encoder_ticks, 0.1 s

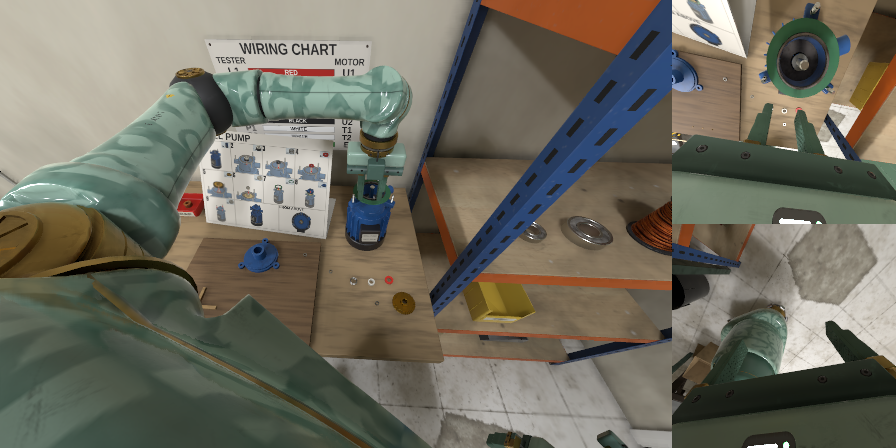R joints -10 43 -19 127 69 -114 81, 258 -288 -13, 0 -1 -100, -12 -99 1, 110. L joints 96 44 -89 102 125 -110 125, 481 211 237, 1 0 -100, 53 -85 1, 32. Torso joints 361. Base. Head 36 50. Camera 120 45 593, 52 38 -77, 59 -81 0
1930,2536,1833,3493,2834,755,2969,110,3140,2552,1031,3207,3475,797,3468,32,361,0,0,2048,2459,2617

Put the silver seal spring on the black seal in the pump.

1931,2536,1833,3493,2834,754,2970,110,3108,2572,1009,3332,3426,837,3555,36,361,0,0,2048,2459,2617
